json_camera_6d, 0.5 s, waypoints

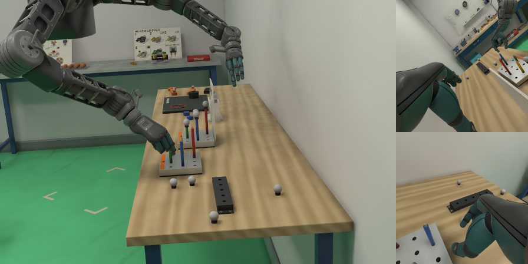R -98 56 1636, 37 72 58, 70 20 -69, 22, tips 15 21 124, 15 72 126, 6 44 74, -10 40 66. L 139 -192 1956, 14 99 -9, 5 8 100, 96, tips 15 12 123, 21 -106 124, 4 -106 125, -13 -107 122. Camera 585, -6 -96 -27
{"right": {"position": [-0.098, 0.056, 1.636], "rotation": [0.610, -0.664, 0.432, 0.700, 0.195, -0.687], "gripper": 0.022, "thumb": [0.015, 0.021, 0.124], "index": [0.015, 0.072, 0.126], "middle": [0.006, 0.044, 0.074], "ring": [-0.010, 0.040, 0.066]}, "left": {"position": [0.139, -0.192, 1.956], "rotation": [-0.989, 0.144, 0.042, 0.054, 0.080, 0.995], "gripper": 0.096, "thumb": [0.015, 0.012, 0.123], "index": [0.021, -0.106, 0.124], "middle": [0.004, -0.106, 0.125], "ring": [-0.013, -0.107, 0.122]}}

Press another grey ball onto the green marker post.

{"right": {"position": [-0.039, 0.109, 1.576], "rotation": [0.661, -0.641, 0.391, 0.623, 0.177, -0.762], "gripper": 0.022, "thumb": [0.015, 0.020, 0.124], "index": [0.015, 0.072, 0.126], "middle": [0.006, 0.044, 0.075], "ring": [-0.010, 0.040, 0.066]}, "left": {"position": [0.139, -0.192, 1.956], "rotation": [-0.989, 0.143, 0.042, 0.054, 0.080, 0.995], "gripper": 0.096, "thumb": [0.015, 0.012, 0.123], "index": [0.021, -0.106, 0.124], "middle": [0.004, -0.106, 0.125], "ring": [-0.013, -0.107, 0.122]}}
